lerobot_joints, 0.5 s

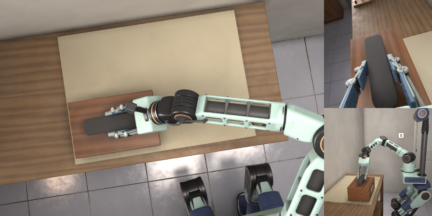R joints 36 63 86 110 136 -35 -29, 469 350 159, 4 71 -70, 100 -6 -1, 47. Torso joints 240. Base. Camera 389 236 1406, 7 -3 -100, -22 -98 1
{"j1.pos": 36.1, "j2.pos": 62.7, "j3.pos": 85.6, "j4.pos": 109.8, "j5.pos": 135.9, "j6.pos": -35.1, "j7.pos": -29.2, "grip.pos": 34, "t1.pos": 240.4, "forward.pos": 0.0, "left.pos": 0.0, "turn_left.pos": 0.0}

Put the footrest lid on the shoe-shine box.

{"j1.pos": 36.3, "j2.pos": 63.1, "j3.pos": 85.6, "j4.pos": 110.1, "j5.pos": 135.7, "j6.pos": -34.6, "j7.pos": -29.4, "grip.pos": 42, "t1.pos": 240.3, "forward.pos": -0.1, "left.pos": 0.1, "turn_left.pos": 0.0}
